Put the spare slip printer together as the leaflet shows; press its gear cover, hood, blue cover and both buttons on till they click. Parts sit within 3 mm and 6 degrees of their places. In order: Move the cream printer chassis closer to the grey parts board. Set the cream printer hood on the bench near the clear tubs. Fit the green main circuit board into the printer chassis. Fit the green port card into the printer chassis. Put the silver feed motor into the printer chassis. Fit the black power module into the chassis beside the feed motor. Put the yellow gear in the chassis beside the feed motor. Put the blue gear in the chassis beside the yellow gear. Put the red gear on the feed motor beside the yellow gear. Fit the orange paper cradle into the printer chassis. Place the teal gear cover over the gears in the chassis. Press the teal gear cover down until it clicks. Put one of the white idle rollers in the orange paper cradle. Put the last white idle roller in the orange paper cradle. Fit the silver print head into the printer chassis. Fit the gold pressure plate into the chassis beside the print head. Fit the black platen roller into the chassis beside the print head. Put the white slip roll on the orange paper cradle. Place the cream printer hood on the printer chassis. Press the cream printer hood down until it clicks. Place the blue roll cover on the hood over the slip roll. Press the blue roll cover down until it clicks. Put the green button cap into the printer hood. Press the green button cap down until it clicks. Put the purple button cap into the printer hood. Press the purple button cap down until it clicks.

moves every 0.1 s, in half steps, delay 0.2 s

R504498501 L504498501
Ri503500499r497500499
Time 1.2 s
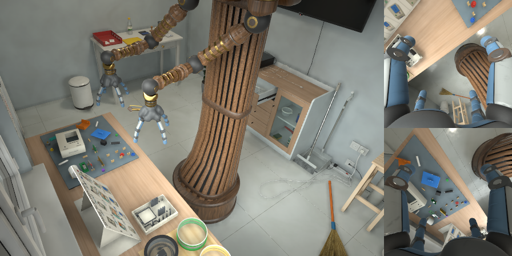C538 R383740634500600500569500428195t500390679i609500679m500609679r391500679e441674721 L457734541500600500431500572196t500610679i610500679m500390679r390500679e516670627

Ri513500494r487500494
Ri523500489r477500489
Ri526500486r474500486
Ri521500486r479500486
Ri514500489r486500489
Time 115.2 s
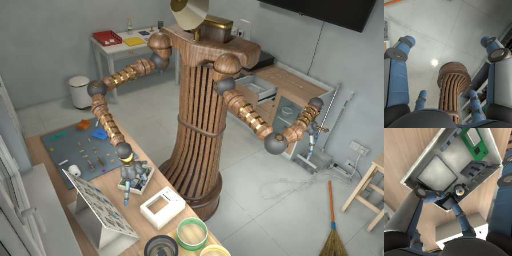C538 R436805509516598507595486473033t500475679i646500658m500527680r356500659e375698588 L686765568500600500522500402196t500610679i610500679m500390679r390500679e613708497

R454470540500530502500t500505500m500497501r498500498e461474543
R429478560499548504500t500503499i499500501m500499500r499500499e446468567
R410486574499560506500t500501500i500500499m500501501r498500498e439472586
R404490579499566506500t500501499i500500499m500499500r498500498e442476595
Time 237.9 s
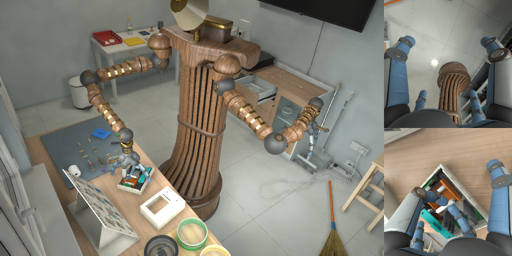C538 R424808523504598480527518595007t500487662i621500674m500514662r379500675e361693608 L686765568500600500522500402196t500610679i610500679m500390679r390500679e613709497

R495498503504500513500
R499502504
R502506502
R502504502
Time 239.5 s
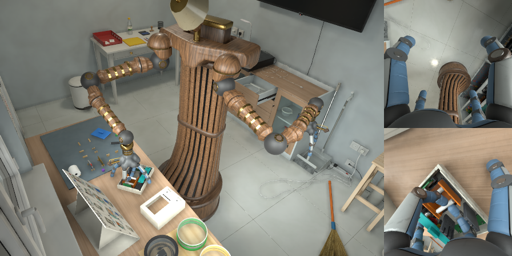C538 R424812523504598480527518595007t500487662i621500674m500513662r379500675e361695608 L686765568500600500522500402196t500610679i610500679m500390679r390500679e613709497

hold
Rt500501500m500498499
Rt500501500m500499500
Rt500499500m500501500
Rt500498499m500502499
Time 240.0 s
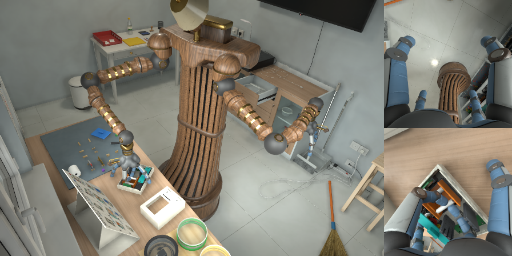C538 R424812523504598480527518595007t500487662i621500674m500514662r379500675e361696608 L686765568500600500522500402196t500610679i610500679m500390679r390500679e613709497

Rt500498499m500502499
hold
R500492502t500499501i512500493m500501501r488500493
R500480502t500499501i518500489m500501501r482500489e501480494
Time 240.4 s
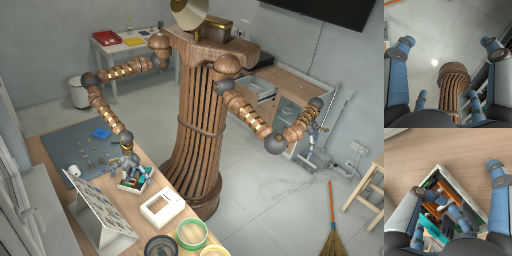C538 R424812523504598480527518595011t500485662i621500674m500515662r379500675e361696608 L686765568500600500522500402196t500610679i610500679m500390679r390500679e613709497

R500462502i519500488r481500488e498472498
R500442502i512500491r487500490e495466503
R499438504t500499500i507500494r492500494e493460507
R500450502i503500497m500501500r495500496
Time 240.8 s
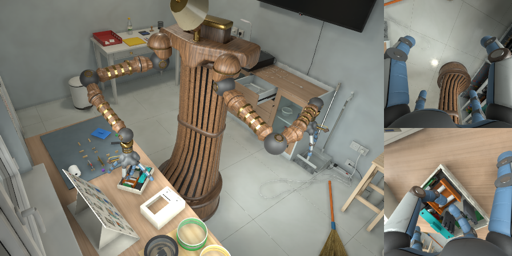C538 R424806523504598480527518595013t500484663i640500663m500516663r361500663e361692608 L686765568500600500522500402196t500610679i610500679m500390679r390500679e613709497

R500466502i503500497
Ri503500497r499500499
R500498502
Ri507500494
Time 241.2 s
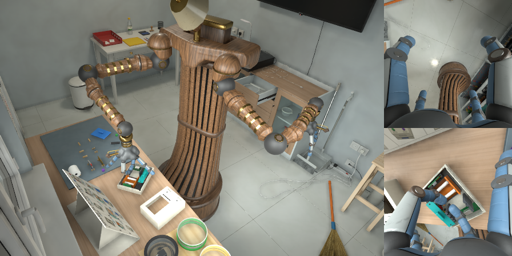C538 R424796523504598480527518595015t500483663i640500663m500517663r355500658e359685610 L686765568500600500522500402196t500610679i610500679m500390679r390500679e613709497

Rr497500497
R500498502t500496503i508500493m500504503r497500497
Rt500476515i503500497m500524515
Rt500447521m500557521
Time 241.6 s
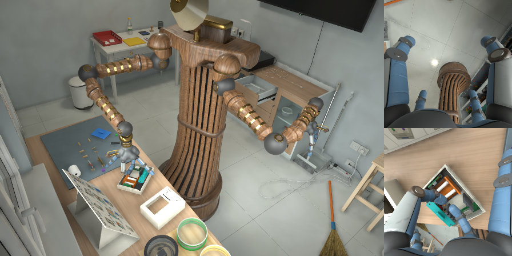C538 R424797523504598480527518595015t500483663i644500659m500517663r356500660e359685610 L686765568500600500522500402196t500610679i610500679m500390679r390500679e613709497

Rt500433515m500579513
Rt500438502m500563502
Rt500458494m500540494
Rt500479495
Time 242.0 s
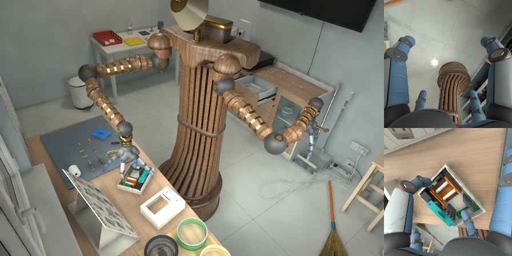C538 R424797523504598480527518595143t500421685i646500658m500583685r357500660e359685610 L686765568500600500522500402196t500610679i610500679m500390679r390500679e613709497

Rm500508498
hold
hold
R495492503500504500500t500510500m500496500r497500497
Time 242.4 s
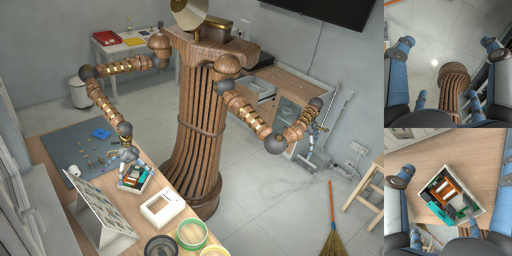C538 R424796523504598480527518595195t500390679i646500658m500609679r357500660e359685610 L686765568500600500522500402196t500610679i610500679m500390679r390500679e613709497

R489486506500510498500t500514500m500490500
R480482511500520498500m500489500
R470484514502530498500t500507500m500489500r497500497
R459488516503540496500t500505500m500489500e489494523
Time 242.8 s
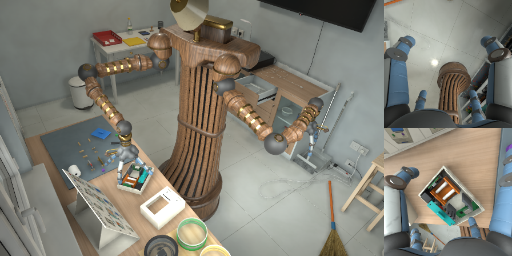C538 R422795524503598480532518593181t500402679i646500658m500602679r357500660e359684611 L686765568500600500522500402196t500610679i610500679m500390679r390500679e613709497

R450490521503548496500t500504500m500489500
R446492522503552496500t500505500m500489500
R444494522503554494500t500506500m500489500
R442494522501554494500t500507500m500489500
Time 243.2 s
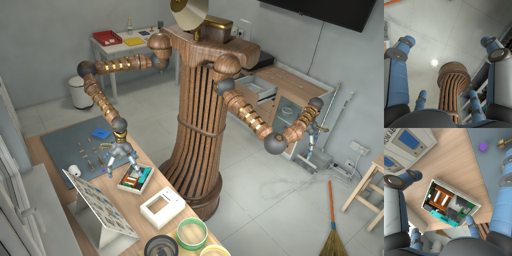C538 R413792527500598482561515577160t500409679i646500658m500589679r358500661e356683617 L686765568500600500522500402196t500610679i610500679m500390679r390500679e613709497

R442496522501554496500t500508500m500489500e487506536
R444498522501554496500t500508500m500489500e489502531
R444498522499554496500t500508500m500489500e489502535
R444498522499554496500t500508500m500488500
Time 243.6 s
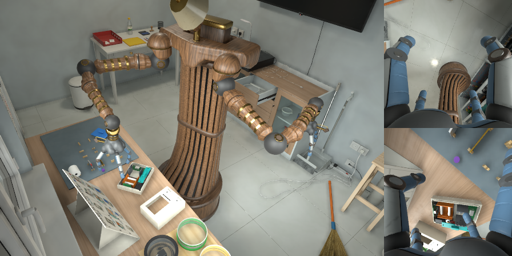C538 R398791533496599483591510540135t500419679i646500658m500574679r358500661e352685628 L686765568500600500522500402196t500610679i610500679m500390679r390500679e613709497

R442498522499554496500t500508500m500488500
R442498522499554496500t500508500m500488500
R444500522499552496500t500510500m500488500
R444502522496552497500t500512500m500494500e493508533
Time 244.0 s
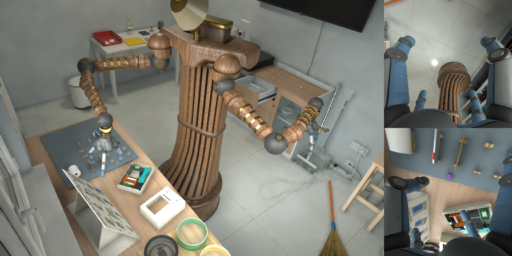C538 R387791537493599484600507503114t500428679i646500658m500561679r358500661e350686635 L686765568500600500522500402196t500610679i610500679m500390679r390500679e613709497

R444502522496554497500t500512500m500495500
R444502522496554497500t500512500
R444504522496554497500t500502499i499500501m500494499r497500497
R444506522496552497500t500504499i493500506m500491498r501500500e499516524
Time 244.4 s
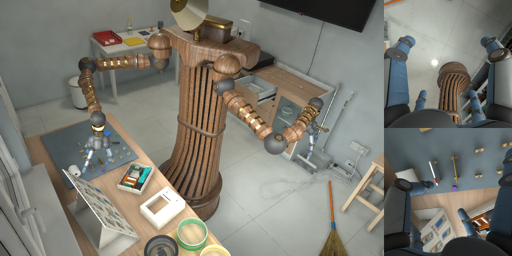C538 R373792542489598486590504457088t500444679i646500658m500552679r358500661e348690646 L686765568499600500522500402196t500610679i610500679m500390679r390500679e613709497

R448510521496548499500t500501500i500501500m500499500r496500496e499514522
R457514518496542499500t500506499i499500501m500497499r496500496e500516516
R468518513496532499500t500503501i504500497m500505501r497500497
R481518507498518502500t500502500r497500497
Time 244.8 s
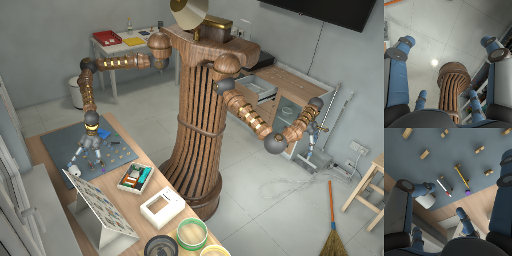C538 R362794546486598488570501429080t500447679i643500660m500547678r361500664e348693651 L686765568500600500522500402196t500610679i610500679m500390679r390500679e613709497

R493516505r497500497
R501510504r495500496
R502502502r494500495
hold
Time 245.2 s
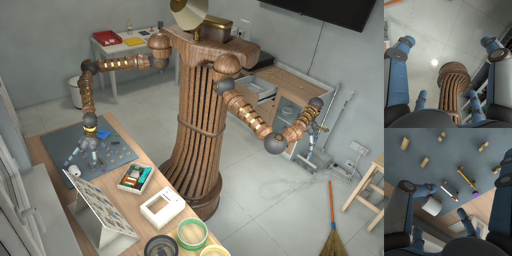C538 R359798547485598488561500421081t500450679i645500659m500550679r363500665e348696652 L686765568500600500522500402196t500610679i610500679m500390679r390500679e613709497

Rr495500496
R500500502r495500496
R500510502r495500496
R500520502r497500497
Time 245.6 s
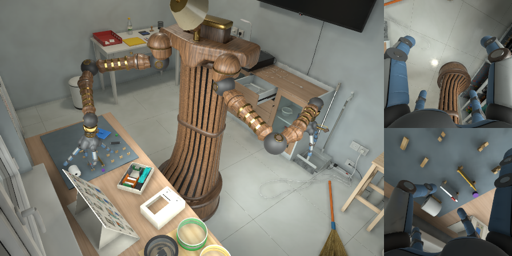C538 R359798547485598488562500421081t500450679i645500659m500551679r358500662e348697652 L686765568500600500522500402196t500610679i610500679m500390679r390500679e613709497

R500530502
R500532502
R500526502r499500499
R500516502
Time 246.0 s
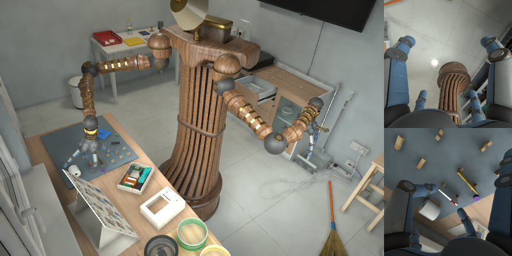C538 R359803547485598488562500421081t500450679i645500659m500551679r355500658e348699652 L686765568500600500522500402196t500610679i610500679m500390679r390500679e613709497

R499506504
hold
hold
Rt500502500m500497500
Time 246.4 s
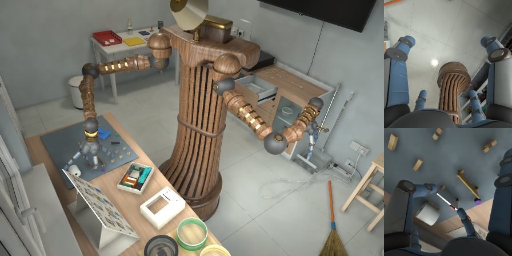C538 R359806547485598488562500421081t500450679i645500659m500551679r354500658e349702651 L686765568500600500522500402196t500610679i610500679m500390679r390500679e613709497

Rt500504500m500495500
Rt500504500m500495500
Rt500504500m500495500
Rt500504500m500495500
Rt500504500m500494500
